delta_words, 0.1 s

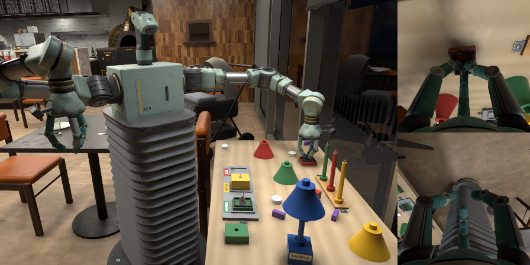R -352 270 716, 0 100 0, -67 0 74, 33, tips 0 -25 147, 21 13 147, -21 12 147. L 474 514 1165, 0 100 0, 31 0 -95, 6, tips 0 10 147, 10 -5 148, -10 -5 148. Base. Camera 559, -1 32 95, 100 3 0

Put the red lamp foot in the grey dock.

R right 0 close 1t500499500i500500500m500500500 L left 22 up 35 near 7 tipaway 0 close 6t500496499i492504496m508503496 B500500500
